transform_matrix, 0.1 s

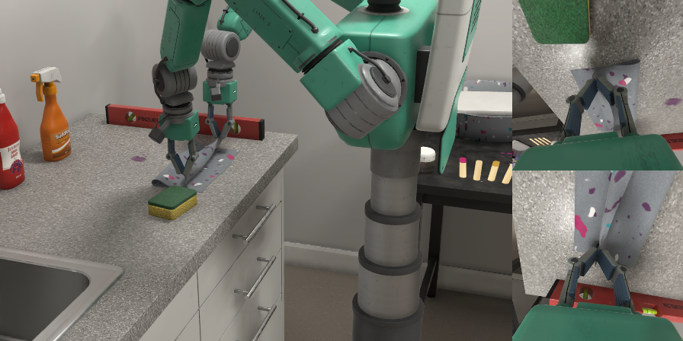R 454 -118 956, 0 10 -99, 100 3 0, 3. L 449 111 956, 0 -10 -100, 100 3 0, 3. Base. Camera -242 1584 1628, 31 -87 -39, -94 -33 -2
right matrix: -0.032 0.999 -0.003 0.454 0.994 0.032 0.105 -0.118 0.105 0.000 -0.995 0.956; gripper: 0.003
left matrix: -0.032 0.999 0.004 0.449 0.995 0.032 -0.097 0.111 -0.097 0.001 -0.995 0.956; gripper: 0.003
base: 0.000 0.000 0.000

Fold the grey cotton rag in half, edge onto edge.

right matrix: -0.032 0.999 -0.002 0.455 0.994 0.032 0.105 -0.118 0.105 0.002 -0.995 0.955; gripper: 0.000
left matrix: -0.032 0.999 0.005 0.450 0.995 0.032 -0.098 0.112 -0.098 0.002 -0.995 0.956; gripper: 0.001
